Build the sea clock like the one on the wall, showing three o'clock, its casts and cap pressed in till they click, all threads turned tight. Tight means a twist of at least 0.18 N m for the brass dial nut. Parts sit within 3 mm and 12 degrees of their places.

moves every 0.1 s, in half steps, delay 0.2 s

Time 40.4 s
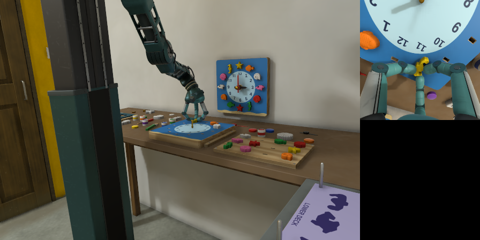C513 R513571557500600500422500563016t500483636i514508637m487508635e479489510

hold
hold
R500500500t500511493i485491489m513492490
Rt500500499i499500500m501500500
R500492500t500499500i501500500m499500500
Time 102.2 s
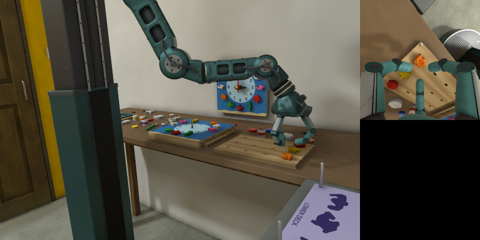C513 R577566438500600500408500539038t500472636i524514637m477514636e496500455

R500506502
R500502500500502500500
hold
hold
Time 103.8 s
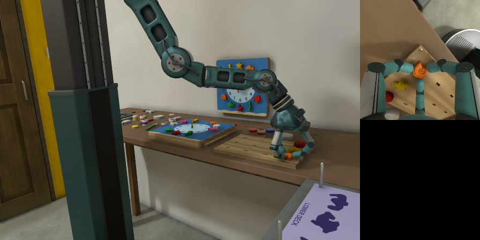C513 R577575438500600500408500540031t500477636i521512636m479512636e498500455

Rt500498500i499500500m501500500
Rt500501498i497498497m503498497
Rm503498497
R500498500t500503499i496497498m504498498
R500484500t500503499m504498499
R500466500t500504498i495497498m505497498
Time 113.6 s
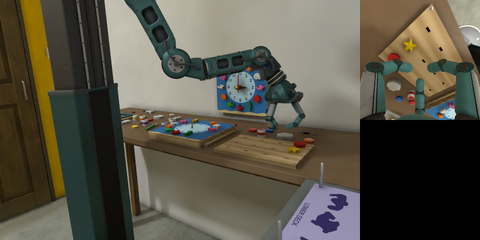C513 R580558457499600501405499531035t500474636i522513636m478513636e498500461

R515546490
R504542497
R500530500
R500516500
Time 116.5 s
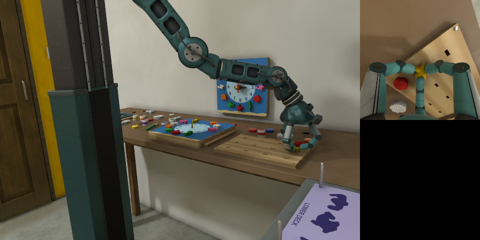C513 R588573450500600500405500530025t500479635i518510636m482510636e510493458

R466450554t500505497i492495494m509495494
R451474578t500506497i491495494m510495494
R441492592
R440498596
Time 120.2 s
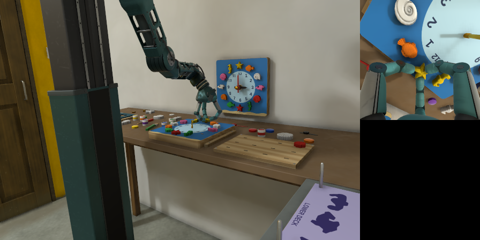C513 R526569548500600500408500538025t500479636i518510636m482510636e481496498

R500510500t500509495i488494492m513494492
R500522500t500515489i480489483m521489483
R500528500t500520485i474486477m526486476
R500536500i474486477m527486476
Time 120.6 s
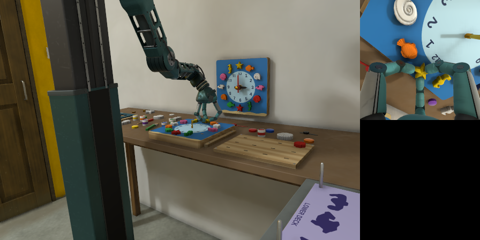C513 R526570548500600500408500538025t500479635i518510636m482510636e481496498

R500526498t500520486
R500514500t500520487
R500504500
R500498498
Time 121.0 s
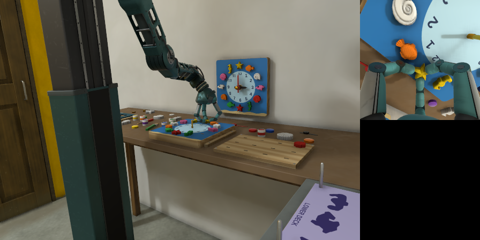C513 R526571549501600501408501538025t500479634i518510634m482510635e482495499

R500496498
R500494500
Rt500520485i474485475m526485474
hold
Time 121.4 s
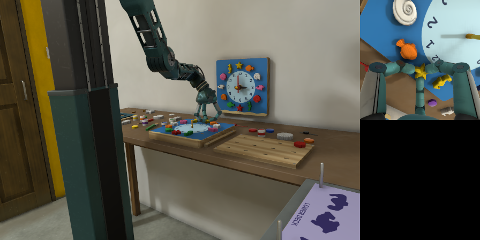C513 R526571549500600500408500538024t500479635i518510636m482510636e481496498

hold
R500498500t500511493i485491489m515491489
R500500500t500500501i499500500m501500500
R500494500t500499500i501500500m499500500
R502486498
R505476493
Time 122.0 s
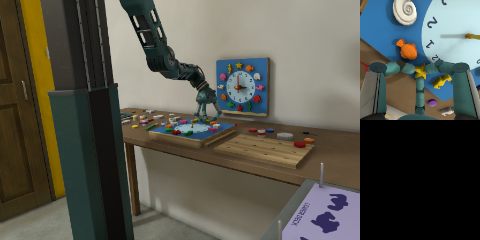C513 R526570549500600500408500538024t500479636i518510636m482510637e481496498

R513474482t500497500i503502500m497502500
R532482459500498500500t500492500i507504500m492504500
R551492436
R565498421500496500500t500495501
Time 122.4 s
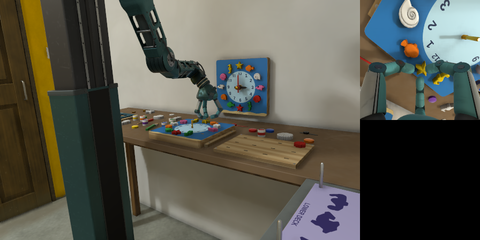C513 R527566547500600500408500538027t500478636i519511636m481511637e481497496

R568500417500496500500
R570500417500496500500
R570500417500496498500
R570500417500496498500
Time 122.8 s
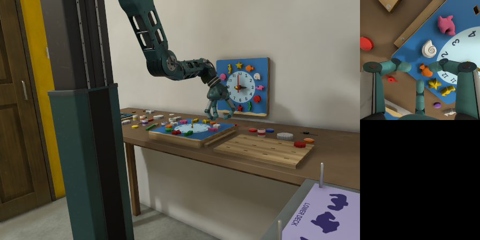C513 R540565532499600500407499536042t500471637i525514636m474515637e483500487

R568500417
R568500417500498500500
R570500417500496500500
R570500417500496498500
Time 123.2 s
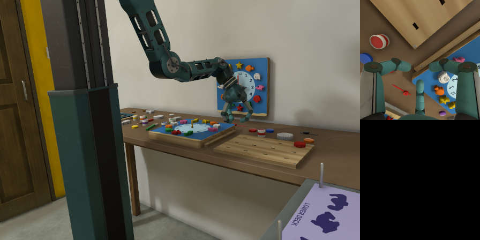C513 R554565515499600500406499534042t500471637i525514636m474515637e487502479

R570500417500496498500
R570500417
R570498417498496498500
R570500417
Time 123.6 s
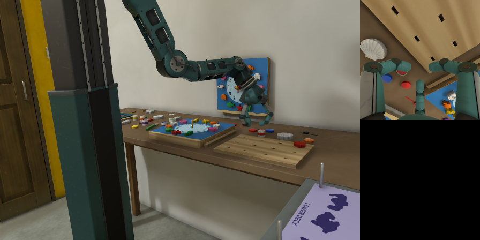C513 R569565498499600501405499531042t500471637i525514636m474515637e493500474

R570500417500496500500
R568500417500496500500
R567498419
R556502431500498498500
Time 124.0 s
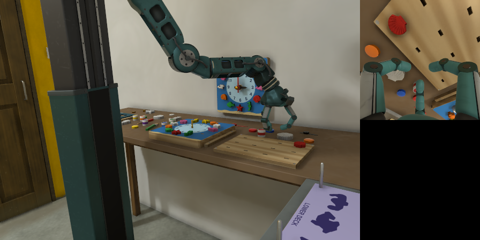C513 R583565480499600500404499529042t500471637i525514636m474515637e504496470

R545508447500498498500
R527516468
R514520486
R503516495
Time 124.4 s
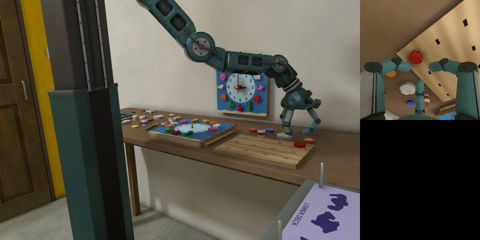C513 R595566466499600500404499527042t500471637i525514636m474515637e516488465

R500508500
R500502500
hold
hold
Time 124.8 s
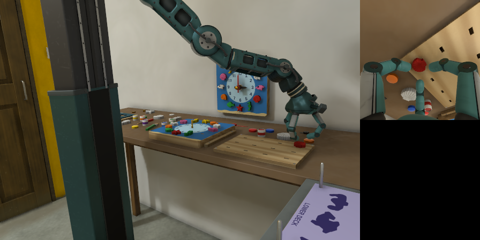C513 R597569464500600500404500527042t500471637i525514636m474515637e520485464

hold
R500498500e494514499
Re488530500
R500500500e486542498
Re488542498
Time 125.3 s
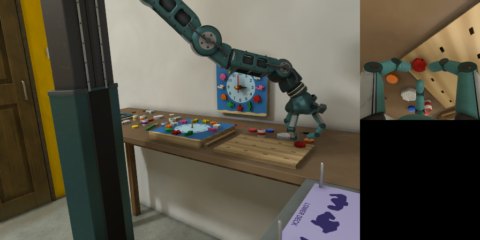C513 R597569464500600500404500527042t500471637i525514636m474515637e520486464

R500500500e490534500
Re496520499
hold
hold
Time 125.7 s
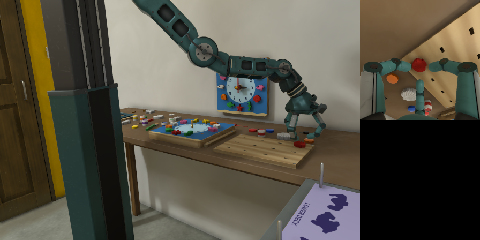C513 R597569464500600500404500527042t500471637i525514636m474515637e517494464

hold
R500512500
R502524500
R502528502500498500500
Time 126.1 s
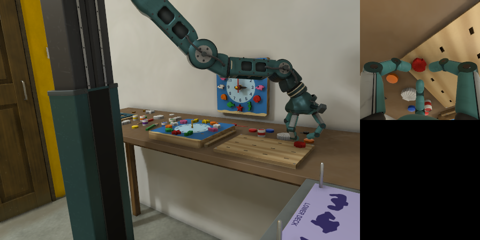C513 R597569464500600500404500527042t500471637i525514636m474515637e517495464

R500524502
R500514500
hold
R500500500
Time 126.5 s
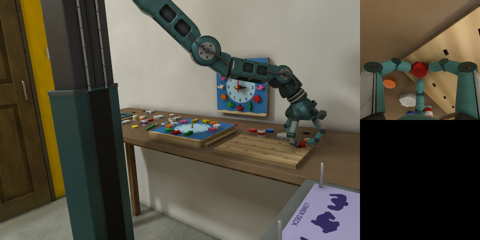C513 R598574464500600500403500526042t500471637i525514636m474515637e519492464

Rt500504500i498499501m503498500
Rt500506500i496498501m505497500
Rt500506500i496498500
Ri495497500m505497500
Rt500499499i498499499m501499499
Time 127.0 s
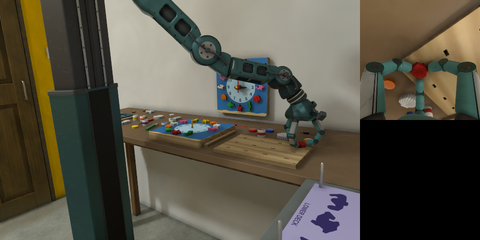C513 R597575464500600500403500526037t500474637i524514637m476514637e519492464

Rt500501498i496498497m504498497
R498498500
R500486500t500503499i496498498m504497498
R498470500i496498498
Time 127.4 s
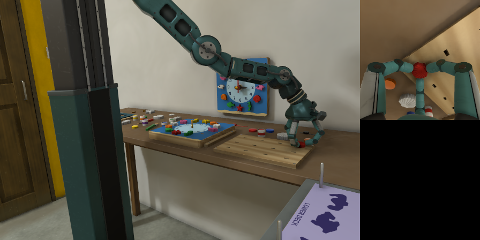C513 R597575464500600500403500526032t500475637i520512637m479512637e519492464

R491450505t500504498i495497498m505497498
R475438512i494497497
R447450526t500505498i494496497m506496497
R421472538t500505497i493496496m507496496
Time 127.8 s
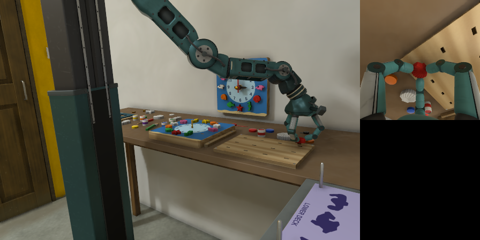C513 R597569464500600500403500526030t500476636i520511636m480511636e516495464

R406490546t500506497i492495496
R402498549i492495495m508495495
R400502549t500507496i491495494m509495494
R400502547
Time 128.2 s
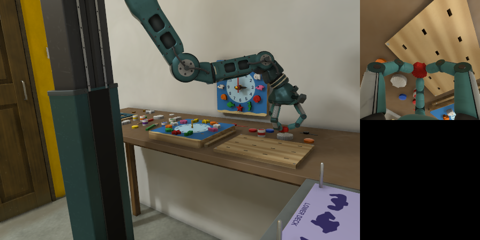C513 R582562471500600500403500526030t500476636i520511636m480511636e500505466

R400500547
R400500549
R400500549
R402502549
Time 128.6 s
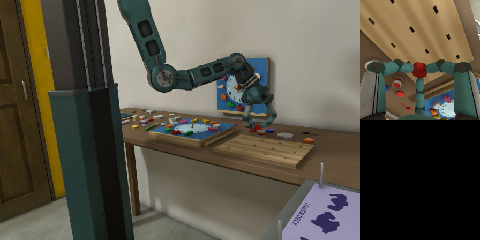C513 R562562481501600500403501526030t500476636i520511636m480511636e482512466

R402502549
R402502549
R402500547
R406502545
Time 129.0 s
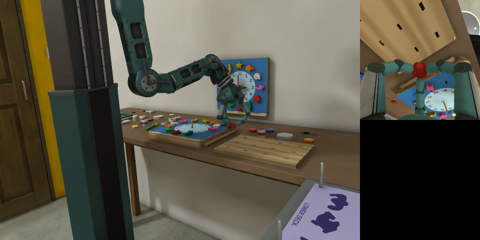C513 R541562492501600500403501526030t500476636i520511636m480511636e467514463

R421508538
R440514531
R464522519
R483526509
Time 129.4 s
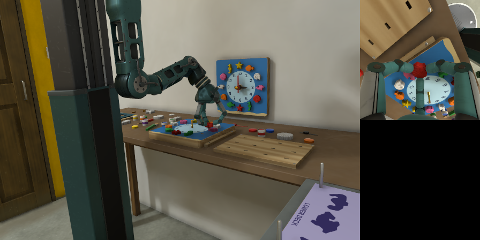C513 R522562501501600500403501526030t500476636i520511636m480511636e460514457

R494520503500502502500
R498510500
R500504500
hold
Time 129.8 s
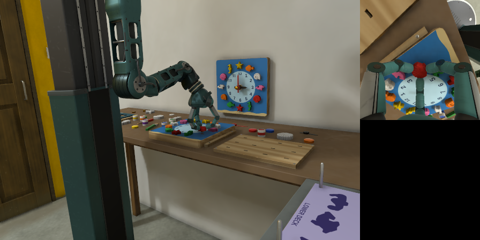C513 R517567503500600500404500526030t500476636i520511636m480511636e459514456

hold
hold
R502500500500496500500
R504500499500492500500
R504504499
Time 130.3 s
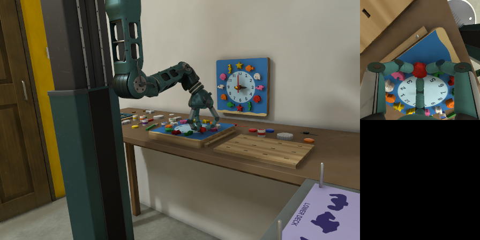C513 R517567503500600500404500527030t500476636i520511636m480511636e459514456

R500508500
R500510500
R500508500
R500506500
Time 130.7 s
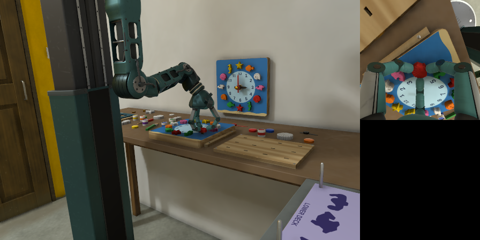C513 R517568503500600500403500523030t500476636i520511636m480511636e459514456

hold
hold
hold
R500512498t500510494i488493492m512493492
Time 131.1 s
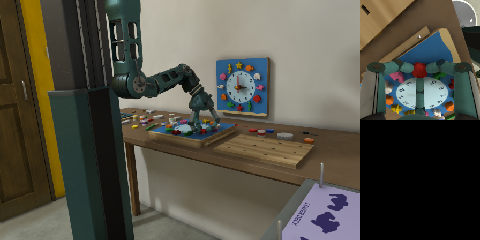C513 R517569503500600500403500523030t500476636i520511636m480511636e459514456

R500522498t500515490i482489486m519489486
R500528498t500517489i479488484m521488484
R500532498t500518489i477487481m524486481
R500522498t500520488i475485479m526485479
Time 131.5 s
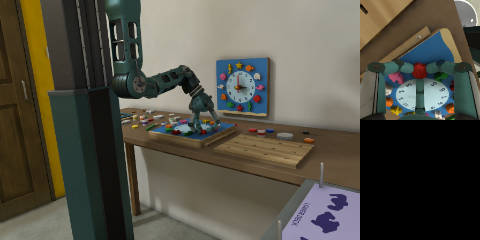C513 R517571503500600500403500523030t500476635i520511635m480512635e459514456

R500510498t500521487i473485478m527484478
R500502498m527484477
R500496498t500521486i473485477
R500492498
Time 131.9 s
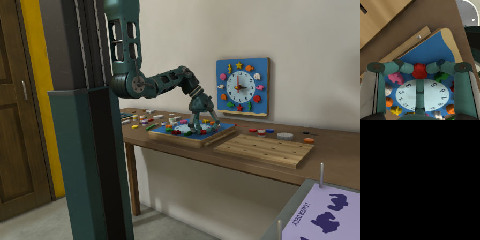C513 R517571503501600501403500523030t500477635i520511635m480512635e459514456

R500492498t500519487i475486478m525485478
R502492500t500517488i477487480m523487481
Rt500515490i480488483m521488484
Rt500513492i482489486m519489486
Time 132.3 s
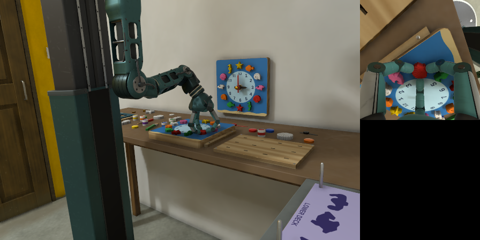C513 R517570503500600500403500523029t500477636i520511636m480512636e459514456

Rt500512492i483490487m517490487
Rt500509495i487493491m513492491
R500500502t500503498i495497497m505497497
Rt500499500i501500500m499500500
R500494500
R500486500t500498500i502501500m498501500
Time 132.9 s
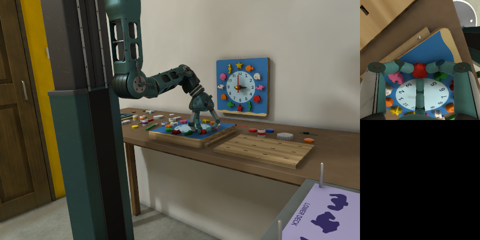C513 R517570503500600500403500523029t500477636i519511637m480512637e459514456

R499478494t500497500i502501500m497502500
R500470486500502500500t500495500i505503500m495503500
R499464466500512500500m496502500
R500462447500524500500
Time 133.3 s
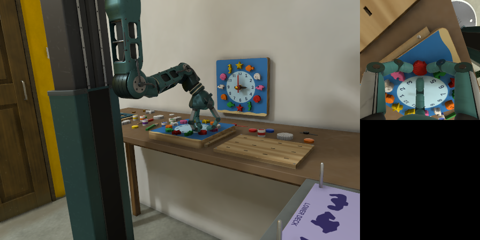C513 R517567503500600500403500523033t500475636i521512637m479512637e459514456

R502460431500532500500
R501460425498532500500
R501468437498526500500
R500478458498518500500
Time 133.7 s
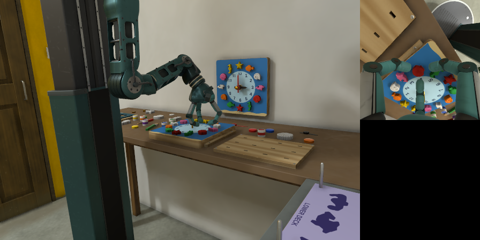C513 R517559493500600501407500537041t500471636i525514637m475515637e455514453

R501488478500510500500
hold
hold
hold
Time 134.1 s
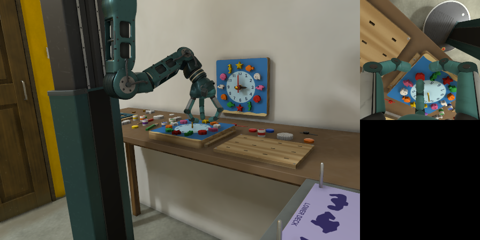C513 R517554483500600500413500550042t500471636i525515637m475515637e452513452

B498500502
B492500506
B483500514
B474499522
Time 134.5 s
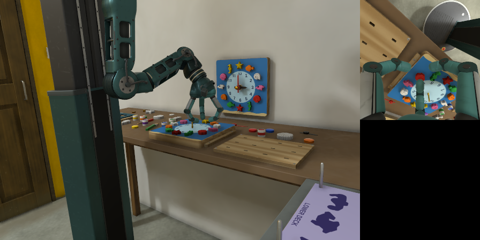C513 R517554484500600500413500550042t500471636i525515637m475515637e452513452

B465499530
R494498503 B457499535
B450498540
B444498547
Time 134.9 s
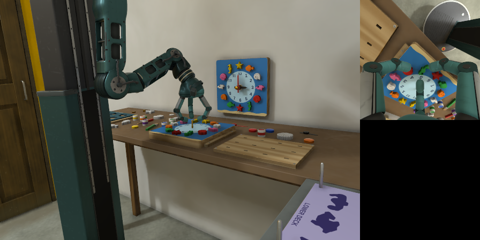C513 R505554492500600500410500544042t500471636i525515637m475515637e444513456

B438497552
B434497555
B430496558
B428496559
